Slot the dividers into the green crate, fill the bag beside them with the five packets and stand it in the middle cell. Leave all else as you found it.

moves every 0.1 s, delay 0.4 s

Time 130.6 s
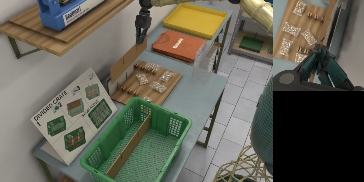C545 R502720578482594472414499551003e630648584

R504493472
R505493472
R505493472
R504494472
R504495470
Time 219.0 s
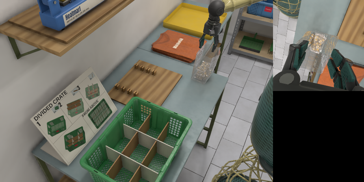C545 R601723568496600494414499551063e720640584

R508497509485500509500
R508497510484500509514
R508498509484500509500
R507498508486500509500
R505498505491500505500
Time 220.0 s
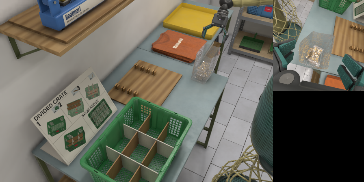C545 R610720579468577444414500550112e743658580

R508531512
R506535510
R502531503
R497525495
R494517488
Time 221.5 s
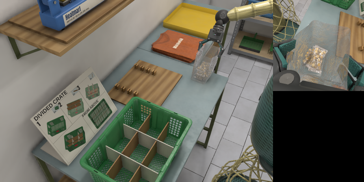C545 R605741571467577445414500550112e737661583

R499500499500500500490
R500500500500500500490
R500499500500500500490
R500499499500500500490
R500500499500500500490
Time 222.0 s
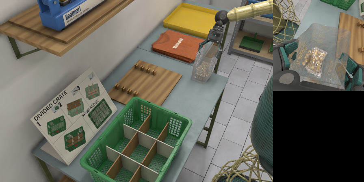C545 R605741570467577445414499550102e737661583

R500500499500500500490
R500500500500500500490
R499499500500500500490
R499499499500500500490
R500500499500500500490
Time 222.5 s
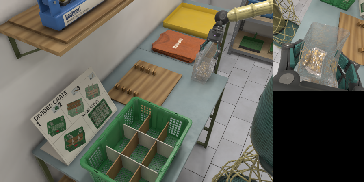C545 R605741570467577445414500550078e737661583

R500500499500500500490
R500499499500500500490
R499499499500500500490
R499500500500500500490
R500500500500500500490
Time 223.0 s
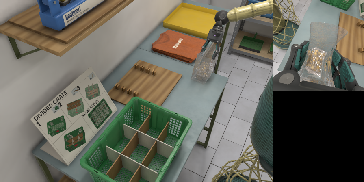C545 R605741570467577445414500550051e737661583

R500500499500500500490
R500499499500500500490
R500499499500500499490
R500500499500500500490
R499500499500500500490
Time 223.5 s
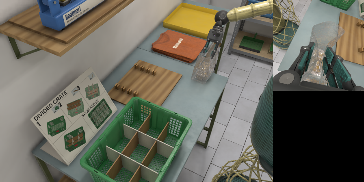C545 R605741570467576445414500550031e737662583

R500499500500500500494
R500499500500500500494
hold
hold
hold
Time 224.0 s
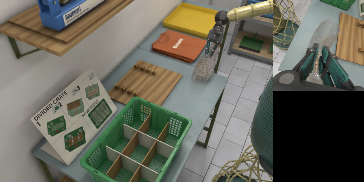C545 R605741570467576444414500550011e737661583

hold
hold
hold
hold
hold
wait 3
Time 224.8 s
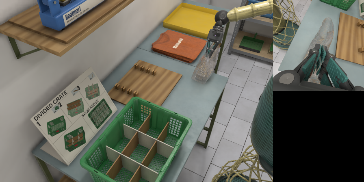C545 R605741570467576444414500550002e737661583

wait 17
R499488499
R499475499
R498468497
R496465494
R493461491
R491458487
R489455483
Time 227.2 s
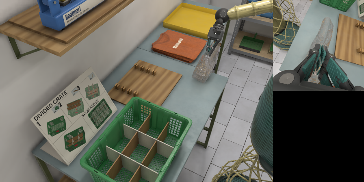C545 R605736570467576444414500551002e738660582

R487452481500500500500
R486452479
R485455478
R483460476e485487503
R481465473e483486503
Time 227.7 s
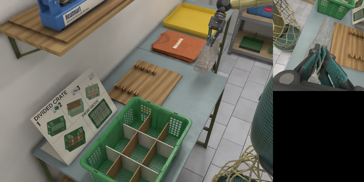C545 R600712564467577445414500551002e737652582

R479471470
R478476468
R476481465
R474486463
R472491460
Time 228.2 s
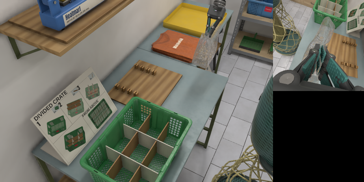C545 R591690551467577445414500551002e729643583

R471495458
R470498457
R470499456
R469500456
R469500456
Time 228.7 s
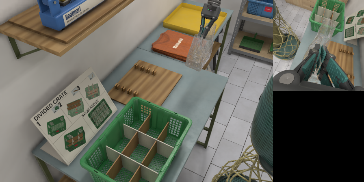C545 R577682531468577445414500551002e711633584

R469500456
R469500455
R469499455
R469499456
R469499457e453481483
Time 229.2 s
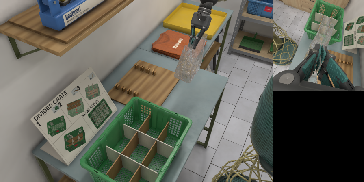C545 R560682507468577445414500550002e687623582

R469500456e453481480
R469500456e452484478
R469500456e453486477
R469499456e455486475
R469500456e455488472
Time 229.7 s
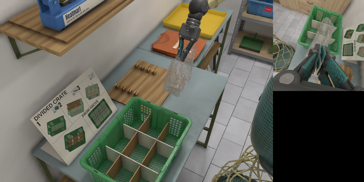C545 R544682483468577445414500550002e660613574

R469500456e456489470
R469499456e458490469
R469499457e459491467
R470499457e461493467
R471500459e464496468
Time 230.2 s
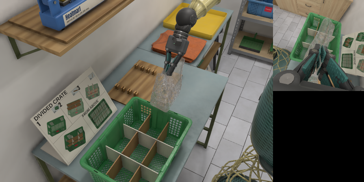C545 R529682461468577445414500551002e640607563

R473502463e467498469
R475505467e470500471
R477508469e472502473
R480518473e474506475
R483526477e476510479
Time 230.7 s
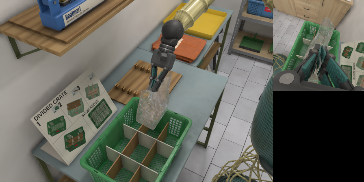C545 R511683435468577445414500551002e614603541

R489527486e482511487
R494521494e489507493
R498512499e495504497
Re499501499
hold
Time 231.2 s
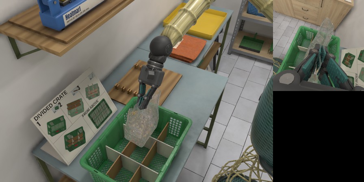C545 R501690421468577445414500550002e602606530

hold
hold
hold
hold
R501499501
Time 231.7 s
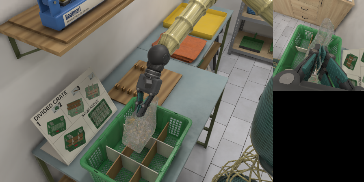C545 R499696419467577445414500551002e599609528

hold
hold
R500500500
hold
hold
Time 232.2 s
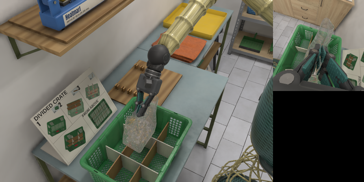C545 R499696419467577445414500551002e599608529

hold
hold
hold
hold
hold
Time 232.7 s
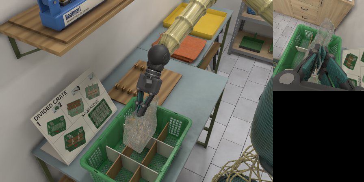C545 R499696420467577445414500551002e599609529

hold
hold
hold
hold
hold
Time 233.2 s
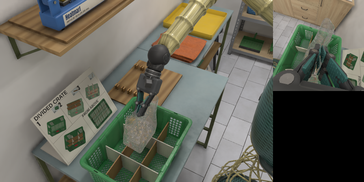C545 R499696420467577445414500551002e599609529

hold
hold
hold
hold
hold
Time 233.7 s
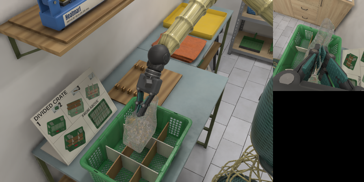C545 R499696420467577445414500551002e599609529

hold
hold
hold
hold
hold
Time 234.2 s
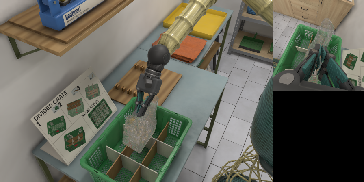C545 R499696420467577445414500551002e599609529

hold
hold
hold
hold
hold
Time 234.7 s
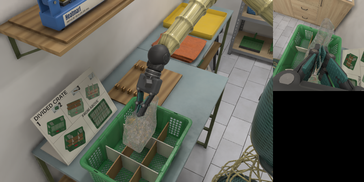C545 R499696420467577445414500551002e599609529

hold
hold
hold
hold
hold
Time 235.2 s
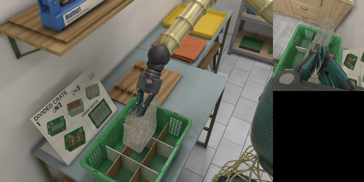C545 R499696420467577445414500551002e599609529

hold
hold
hold
hold
hold
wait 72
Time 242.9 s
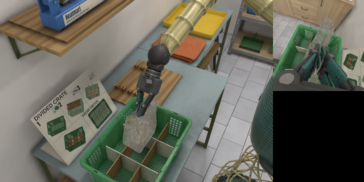C545 R499696420467577445414500551002e599609529

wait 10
R501511499500498500500
R502523498500496500500
R502529498500496500500e490520503
R501528499500497500500e491516501
R501528499e491514499
R500528499e492512498
R500529500e492513498
R500531501e492514498
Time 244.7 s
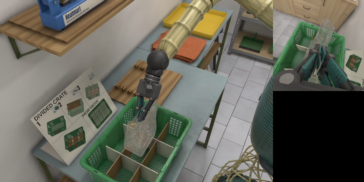C545 R500704419470577444412500547002e596615530

R500531501e491515497
R500532500e491515497
R500529500e491514496
R500527500e492513496
R500524500e493512497
